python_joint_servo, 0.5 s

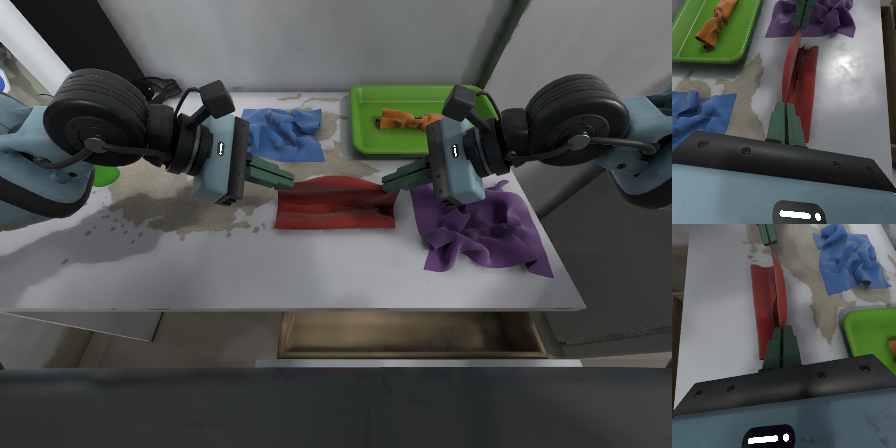R joints 132 55 -95 122 -81 40 -34, 497 -90 206, 21 71 -67, 95 1 30, 2. L joints 110 52 -69 123 -91 54 -29, 498 81 213, 23 -71 -67, -95 -1 -32, 2. Torso joints 238. Base. Head 0 57. Camera 234 0 496, 54 0 -84, 0 -100 0
right.servo_j([2.298, 0.964, -1.666, 2.137, -1.412, 0.697, -0.600])
right.gripper.move(0.002)
left.servo_j([1.921, 0.911, -1.204, 2.149, -1.594, 0.938, -0.515])
left.gripper.move(0.002)
torso.move(0.238)
base.move(0.000, 0.000, 0.000)
head.move(-0.002, 1.001)

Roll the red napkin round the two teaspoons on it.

right.servo_j([2.257, 1.038, -1.690, 2.277, -1.554, 0.619, -0.517])
right.gripper.move(0.004)
left.servo_j([1.864, 0.987, -1.235, 2.295, -1.696, 0.849, -0.450])
left.gripper.move(0.004)
head.move(-0.004, 0.999)
